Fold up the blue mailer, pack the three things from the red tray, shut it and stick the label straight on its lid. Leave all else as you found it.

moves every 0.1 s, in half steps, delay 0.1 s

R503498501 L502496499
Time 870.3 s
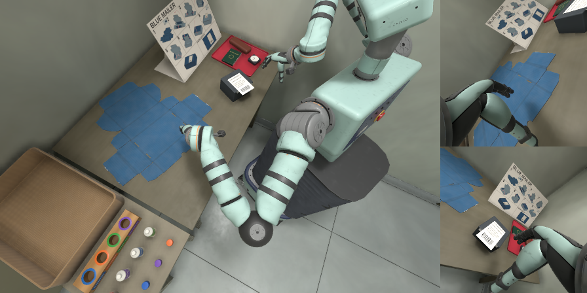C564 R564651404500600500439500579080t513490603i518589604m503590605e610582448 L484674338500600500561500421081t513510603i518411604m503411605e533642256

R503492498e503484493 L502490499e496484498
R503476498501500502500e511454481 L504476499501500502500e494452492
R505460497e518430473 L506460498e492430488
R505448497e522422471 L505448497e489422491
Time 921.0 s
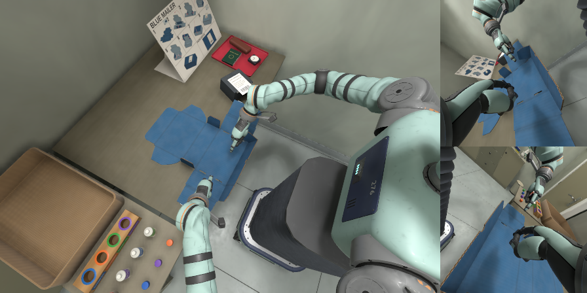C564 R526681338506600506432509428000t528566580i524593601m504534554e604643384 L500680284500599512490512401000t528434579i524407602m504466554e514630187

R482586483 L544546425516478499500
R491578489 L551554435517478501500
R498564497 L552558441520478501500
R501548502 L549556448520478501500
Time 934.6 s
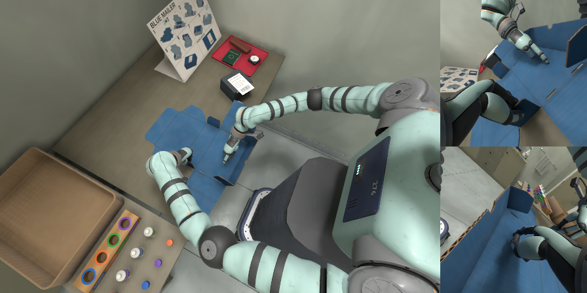C564 R523701335503600502432503427000t528566580i524592602m504534554e605652374 L479690322500600500452500412002t513470605i518456606m504454605e508629246

Lt501490496i499509496m500502498
Lt502480491i498515493m500504496
Lt503473486i497519490m500506495
Lt503474487m500506497
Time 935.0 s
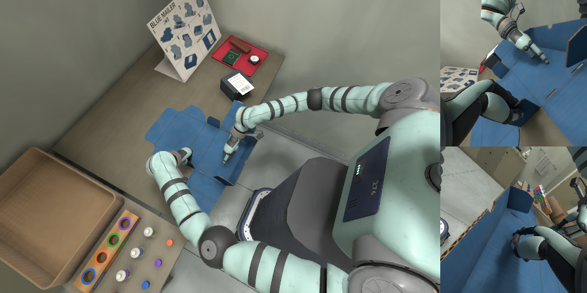C564 R523701335503600502432503427000t528566580i525592602m504534554e605652374 L479690322500600500452500412000t513467604i518458605m503457604e508629246

Ri497478505 Lt503475488
hold
L502496499
Ri497477504 L508494497499500503500
L516492494502500506500
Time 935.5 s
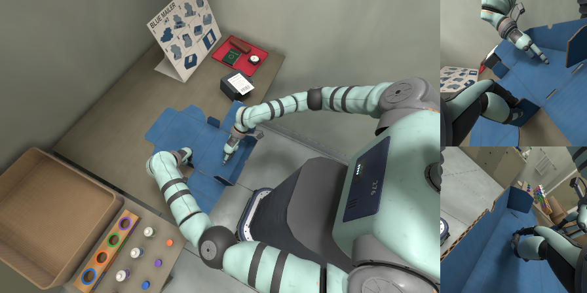C564 R523701335503600502432503427000t528566580i524592602m504534554e605652375 L479689322499600500453500412000t513467604i519458605m503457604e507630245

L522490490504500507500
Ri497478504 L527490487506500508500
Ri497479504 L531494484505500511500
L535498484505502511500e495506453
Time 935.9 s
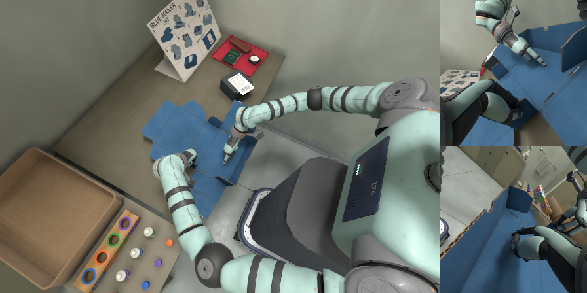C564 R523701335503600502432503427000t528566580i526591603m504534554e605652375 L484688319491600504453500412000t512467604i518458605m503457604e506632234

Ri495480503 L537500483506502508500
L537506483506500508500i497519490m501504498
L534512482507500510500
Ri494481503 L534518482506502513500
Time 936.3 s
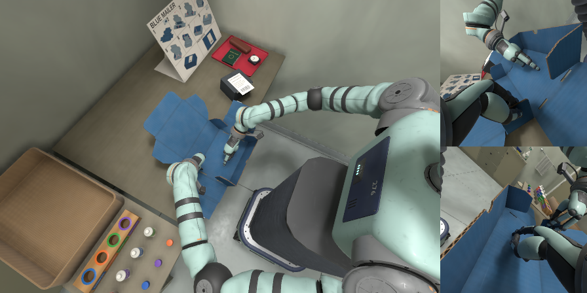C564 R523701335503600502432503427000t528566580i526591602m504534554e605652375 L491689315481598510453500412000t511467604i518458605m504457603e506634224

L533524485508502519500
Ri494480504 L531528484514500524500
Ri494481504 L527530487515500526500
Ri494481504 L522532490512502526500
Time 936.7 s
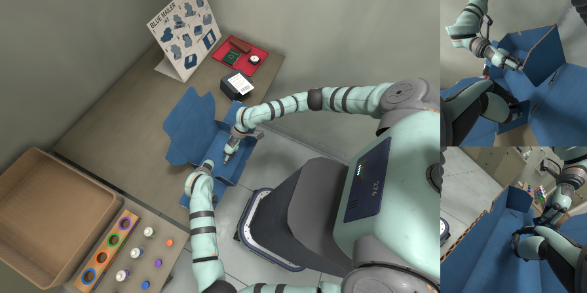C564 R523701335503600502432503426000t528566580i525591602m504534554e605652374 L496693313465592519453500412000t511467604i518458605m504457603e510640215

Ri494481504 L517530493512502521500t506475488i498520490m500504499
L511528495511500519500
L508522497511500519500
L502516499511500519500
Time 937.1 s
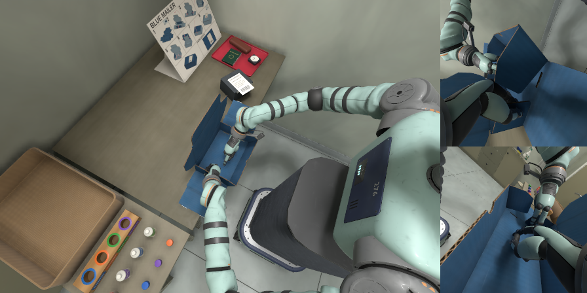C564 R523701335503600502432504426000t528566580i525592602m504534554e605652374 L499697311451583527453501412000t512467604i517457606m504456604e517647210

Ri494480504 L500512500506500513500
hold
hold
R504488509i494479505e495496503
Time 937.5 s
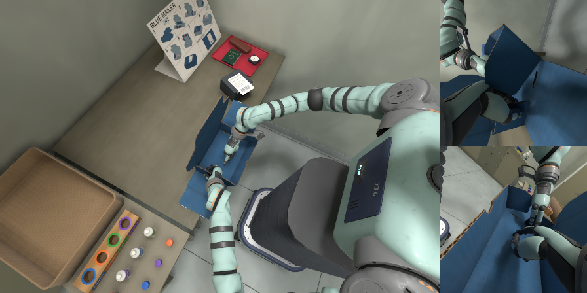C564 R523701335503600502433504426000t528566580i525592602m504534554e605652374 L499697311446579530453501412000t511467604i517457606m504456604e520649208

R506454506510500493500
R503420498i498494501 Lt507476488i498521489m500504498
R509404492i503511498 L498508501498500501500
R534420482499508503500i503515497
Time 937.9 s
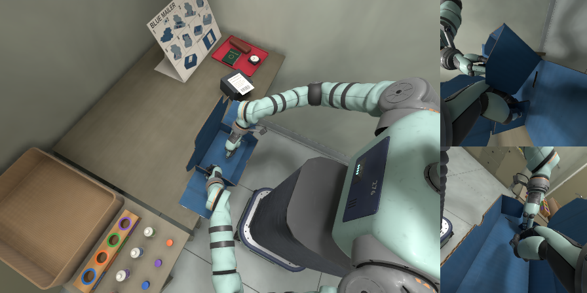C564 R525686334505600506433508426000t528566580i519577606m504534554e602647380 L499697312446579530453501412000t512467604i518458606m504457604e520650208

R556446472493520507500i504512497
R573478466489526509500i503509497e577528500
R583504462491530511500i502506498
R581518463491532511500
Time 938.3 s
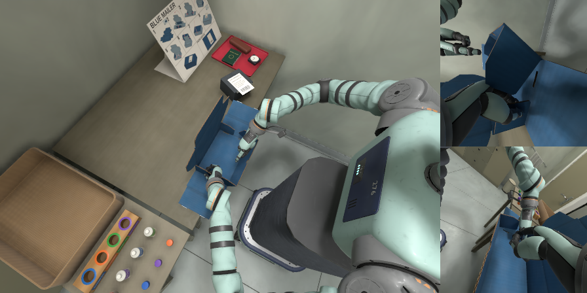C564 R539681327498600500420499440000t528566580i524591602m504534554e618651380 L499697312446579530453500412000t512467604i518458606m504457604e520650208

R573528466491528511500
R543548478493518507500
R510564493
R486550507
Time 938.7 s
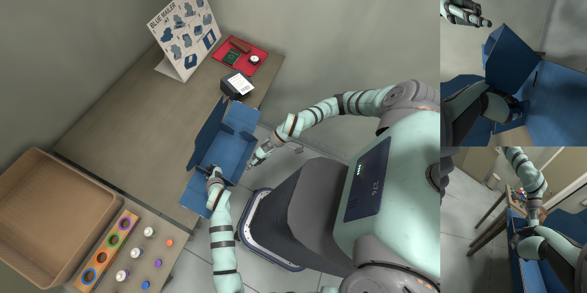C564 R549691322492600496412491453000t528566580i524592602m504534554e634658373 L499697312446578530453500412000t512467604i518458606m504457604e520650208

R474522515500500500500 L497510499t507475487m500503499
R469502516
R468492517 L502510499499500503500
R469490516i498503499 L504512499505498511500
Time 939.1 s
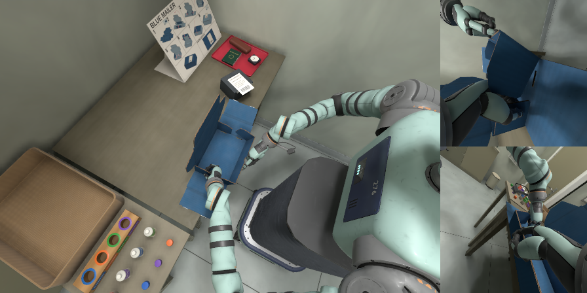C564 R543693325492600495412491452000t528566580i525591602m504534554e630658374 L498697312445578530453500412000t512467604i518458606m504457604e520650208

R474490512i499502499 L504512499510496522500
R486492507 L505512497513496527500t504475488i498519491m500506497
L505514497512498526500
L503512498507500517500
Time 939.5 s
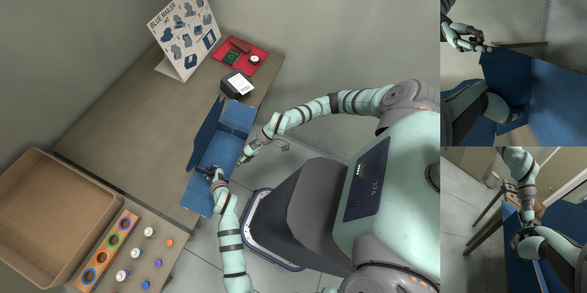C564 R539692327492600496412491452000t528566580i524592602m504534554e627657375 L499697312432564535455501411000t511467604i517458605m503457604e530658206

hold
hold
hold
R521484491i498502500e517506493
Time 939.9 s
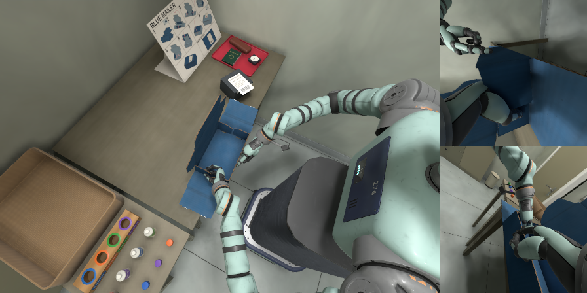C564 R539692327492600496413491452000t528566580i525592602m504534554e627657375 L499697312431564535455500411000t511468604i517458605m503457604e530658206

R536466486498502501500e528502498
R522440497496500505500i500500501e516486516
R497420517496500508500i501499500
R462424530497500509500
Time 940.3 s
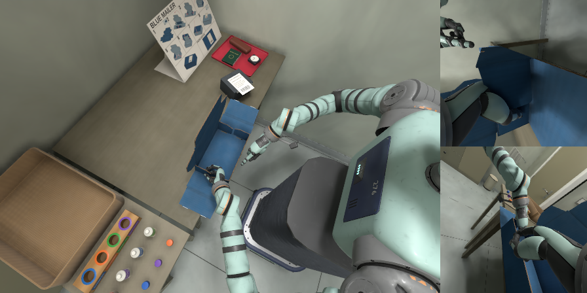C564 R543680327488599494413487453000t528566580i524593602m504534554e630654378 L499697312431564535455500411000t511467604i517458605m503457604e530658206

R433440540497500509500
R419450544494500509500
R416454544494500509500
R415456542497500509500e441480508
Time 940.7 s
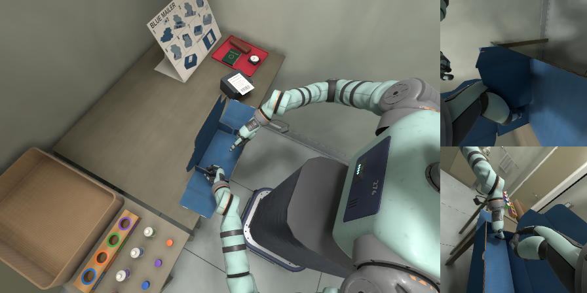C564 R526668337482598490414479454000t528566580i524593602m504534554e617647384 L499697312432564535455500411000t511467604i517458605m503457604e530658206

R418460540497500509500e442482503
R426470537e447482499
R434484534498502504500
R439496531
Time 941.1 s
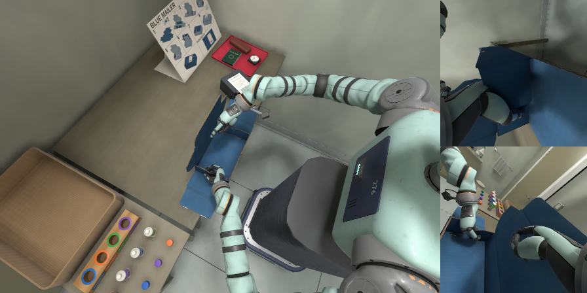C564 R509662345478597487415475454000t528566580i524593602m504534554e605643384 L499697312431564535455500411000t511467604i517458605m503457604e530658206

R444502528501500502500
R452506525
R463508517i499500500
R502504499i498501500
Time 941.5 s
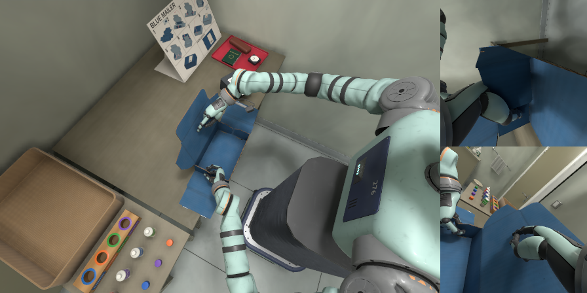C564 R498664350477597487415474454000t528566580i526591602m504534554e597641382 L499697312431564535455500411000t510468604i517458605m503457604e530658206

R544496480
R573492473500500500500i498501500
R588492480500496500500i498500500
R585496513501486497500e571496527
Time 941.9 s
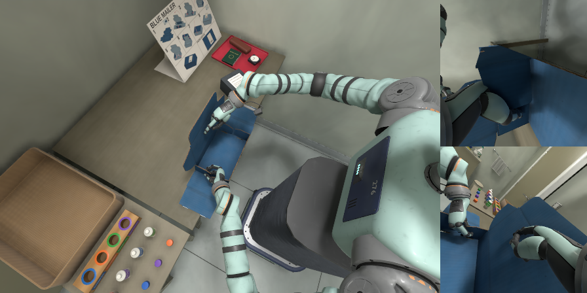C564 R512663346477596487416474453000t528566580i524593602m504534554e608643385 L499697312431564535455500411000t511468604i517458605m503457604e530658206

R577502550502478496500i500499500
R564506570502474496500i501500500
R556508580501474497500i501500500
R554508584501474497500
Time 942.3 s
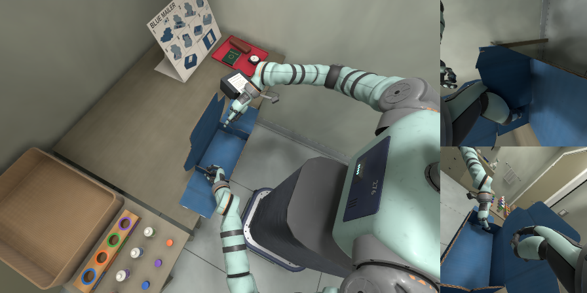C564 R526664361481597485425476438000t528566580i524592602m504534554e622638392 L499697312431564535455500411000t511468604i517458605m503457604e530658206

R554508584502472496500e529480514
R554508584502472496500
R554512584501474497500
R551520584499476498500
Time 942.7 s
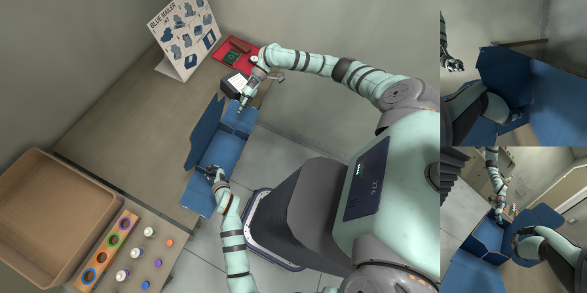C564 R538667380485597482439477424000t528566580i524592602m504534554e628633395 L499697312431564535455500411000t511468604i517458605m503457604e530658206

R549528580497476502500
R547540577492478506500
R544550574489482505500
R534562559491486504500
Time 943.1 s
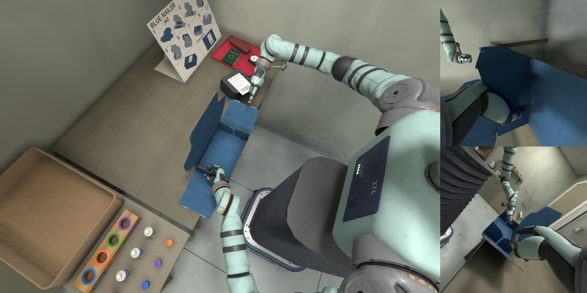C564 R548675397485595473453469417000t528566580i524592602m504534554e626634395 L499697312431564535455500411000t511468604i517458605m503457604e530658206

R524570539493490504500
R513564516497494502500
R503552498
R501528494
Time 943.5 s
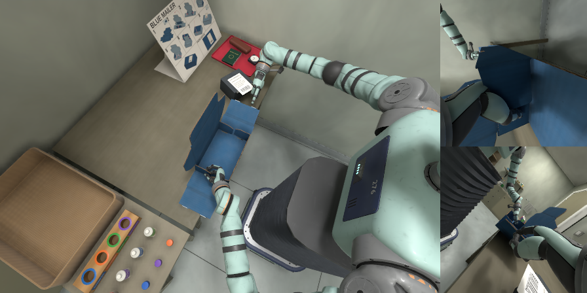C564 R551690402484593468458465417000t528566580i524592602m504534554e618638391 L499697312431564535455500411000t511468604i517458605m503457604e530658206

R501506497
hold
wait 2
Rt500494506i499499501m500499503
Rt498477519i497499501m500499518
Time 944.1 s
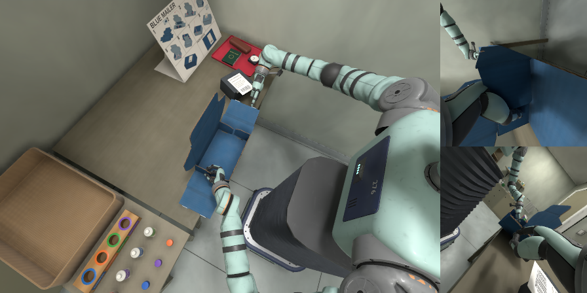C564 R551691402484594469458465416000t528566580i524592602m504534554e618638391 L499697312431564535455500411000t511468604i517458605m503457604e530658206

Rt492448526i495497502m499522544
Rt488436518i495497501m499550546
Rt488446506i496498501
Rt491467498i498499501m500534509
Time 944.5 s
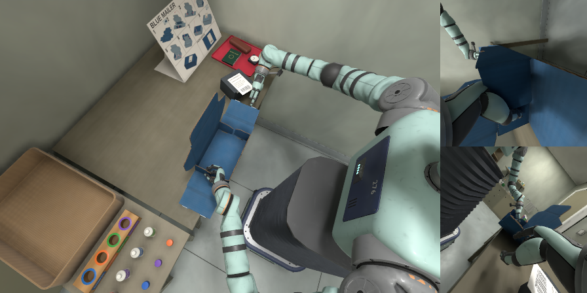C564 R551691402484594469458465416051t519513607i519590604m504562603e618638391 L499697312431564535455500411000t511468604i517458605m503457604e530658206

Rm500518500
Rt498494498
hold
hold
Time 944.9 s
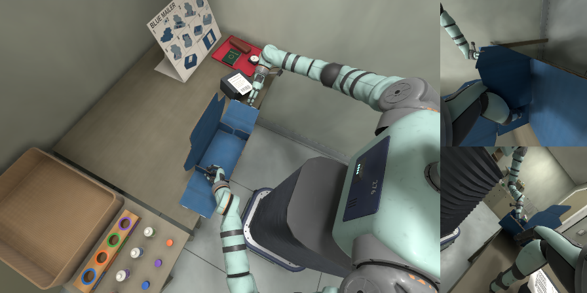C564 R551691402484594469458465416080t513490603i518589604m503589605e618638391 L499697312431564535455500411000t511468604i517458605m503457604e530658206

R496504483500496500500
R493508468
R488508460500498500500
R481504460
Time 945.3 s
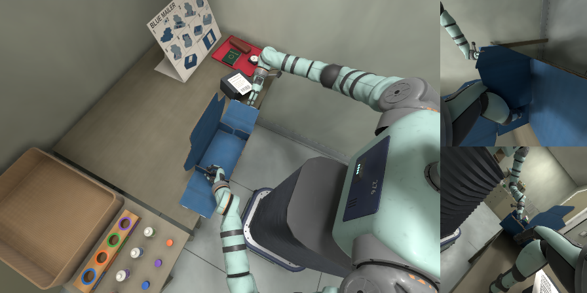C564 R550692398485594469459465416080t513490603i518589604m503589605e619640390 L499697312431564535455500411000t511468604i517458605m503457604e530658206

R477480462
R476454463
R473446460
R468452456
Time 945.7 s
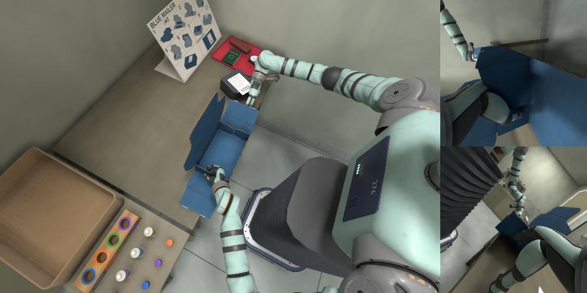C564 R545687389485594469459466415080t513490603i518589604m503589605e621640390 L499697312431564535455500411000t511468604i517458605m503457604e530658206

R465460451498500501500
R462468446495500503500
R464480442492500503500
R467488440492500503500m500501500
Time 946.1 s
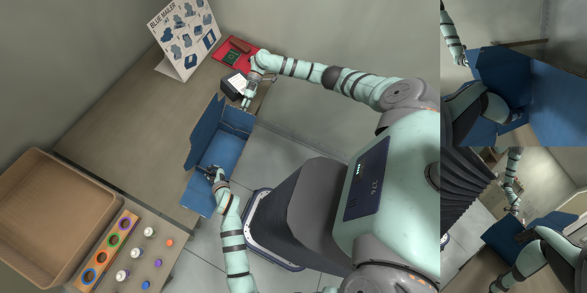C564 R537679378484593467460464416080t513490603i518589604m503589605e618641389 L499697312431564535455500411000t511468604i517458605m503457604e530658206

R473496448495500503500
R477502455495500503500t500501500i500499500m500499500
R480510456495500503500
R479516454497500502500t500503502i500498501m500499500
